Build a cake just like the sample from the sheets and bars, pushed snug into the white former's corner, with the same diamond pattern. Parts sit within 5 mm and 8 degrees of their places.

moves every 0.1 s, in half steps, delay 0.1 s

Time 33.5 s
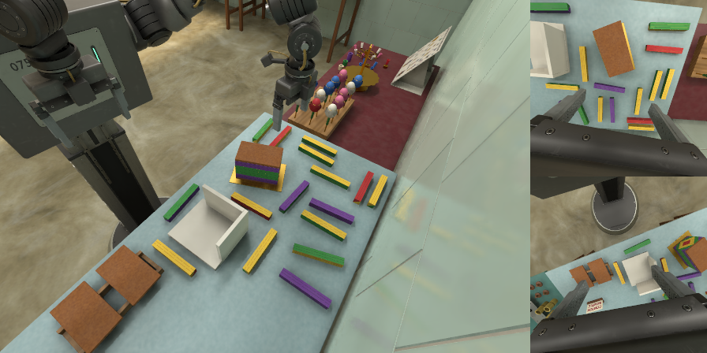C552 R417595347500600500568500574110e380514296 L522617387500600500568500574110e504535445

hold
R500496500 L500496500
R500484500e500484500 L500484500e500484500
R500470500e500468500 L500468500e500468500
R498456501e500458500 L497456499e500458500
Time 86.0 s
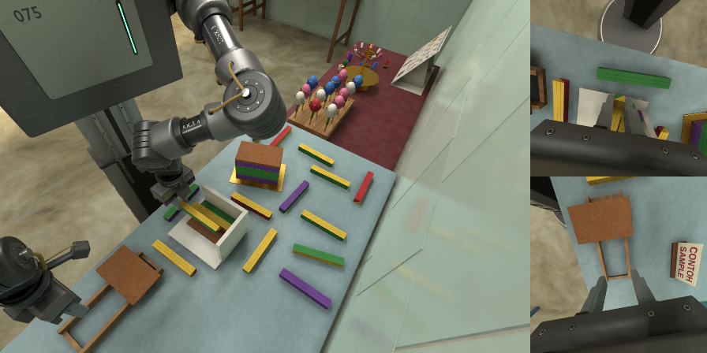C552 R407651276500600500587500450042e367549243 L443673350500600500556500583018e497576345

L507526504
L506520503
L507512498499500499497
L513506496
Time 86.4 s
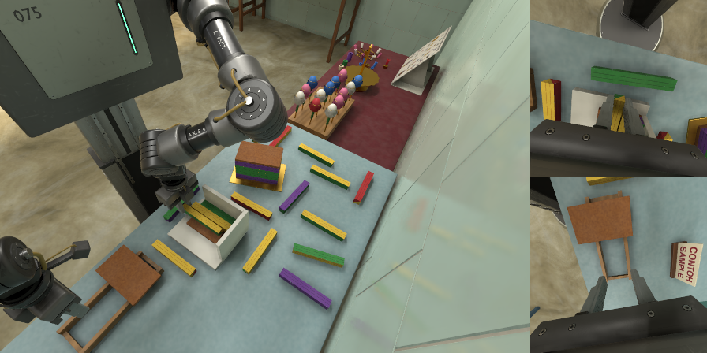C552 R407651276500600500587500450042e367549243 L444678350500600500556500583018e498581347

L520502491
L524502487
L522502485
L517502491
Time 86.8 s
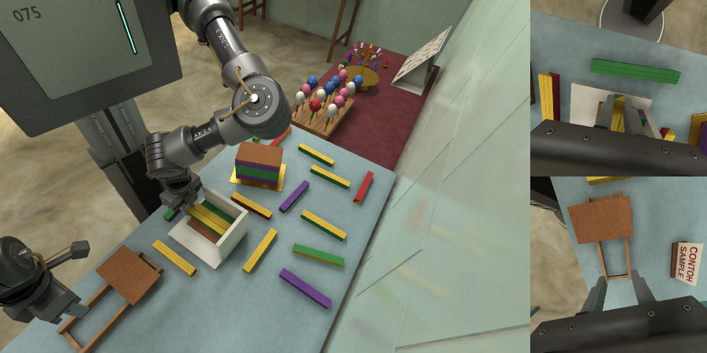C552 R407651276500600500587500450042e367550243 L448679348500600500557500582017e501580348

L510502496
L501502499
L499502501500500500513
hold
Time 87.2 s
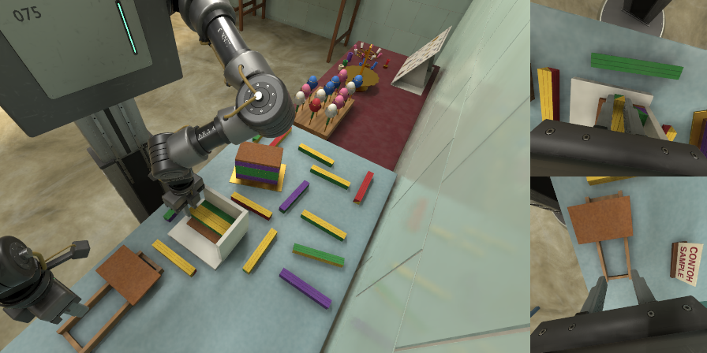C552 R407651276500600500587500450042e367550243 L449679347500600500557500582017e503580349

hold
hold
R501500504 L497496500
R506504520 L493490504
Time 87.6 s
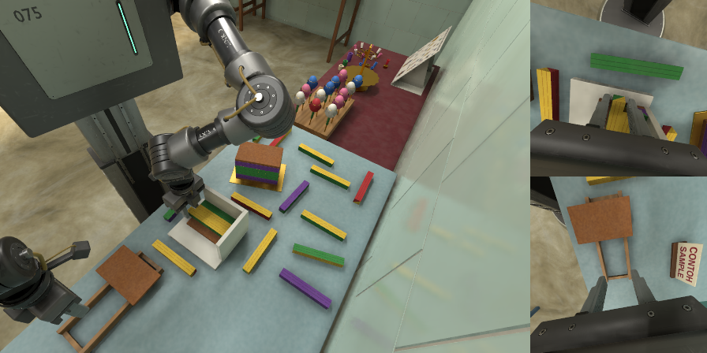C552 R407651276500600500587500450042e367550243 L449679348500600500557500583030e502580349

R514508544 L490480507
R525514575 L490458507
R534518603 L493434507500498500500
R540520622e649534547 L499404513500488500500
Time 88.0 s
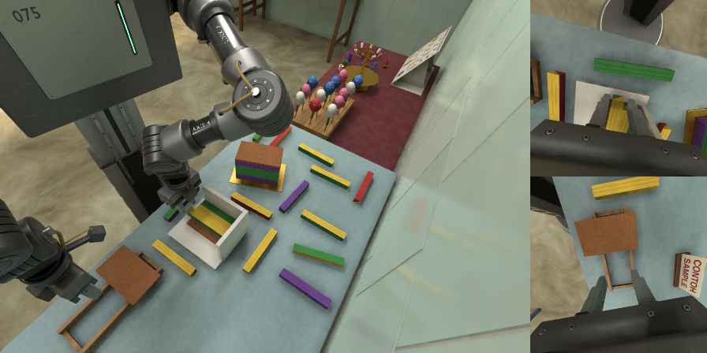C552 R411654287500600500587500450042e377552244 L447672349500600500556500583030e501577348

R542520627e657536565 L507384521500474500500
R542522629e657540588 L533384535500458500500
R540524628e645542601 L563404547500446500500e553386529
R542524627 L593440554503434500500e580406558
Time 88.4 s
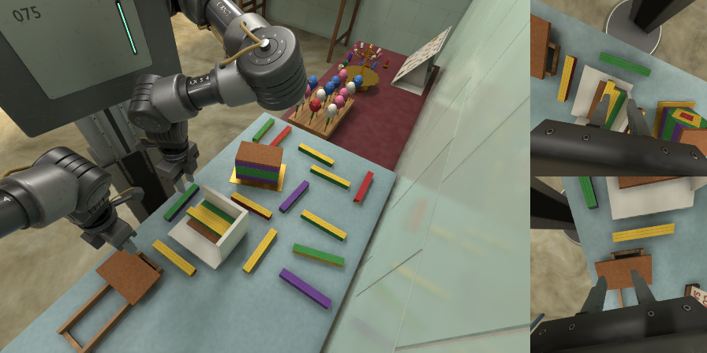C552 R420658314500600500587500450042e410560257 L451649354500600499536501593030e504558346

R540528625 L611478557503426500511e608450590
R539538615 L621506559501418501500e620492618
R534546600 L626518557500414500500e617506638
R521546562 L623522554500410500500e605510654
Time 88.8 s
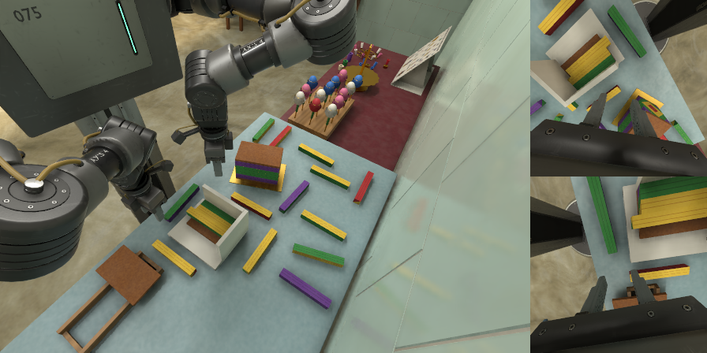C552 R429666339500600500587500450042e434570282 L475645366500600500481500598041e525546363

R506540528 L618524553500408500500e589510667
R499524507 L618524553500406500500e574524683
L618522553501404499500e551526677
L621524556501404499500e530528671
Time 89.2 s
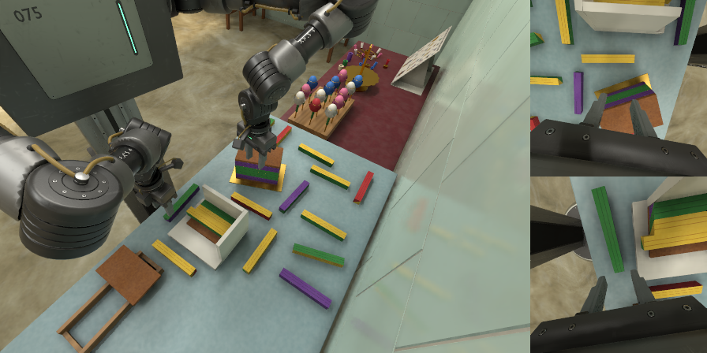C552 R431672345500600500587500450042e438578290 L498650375499600499429500570041e545549399

R500500500 L624524556500404500500e513526662
L623524557500406500500
L621522553500410497500
L621522553500414497500
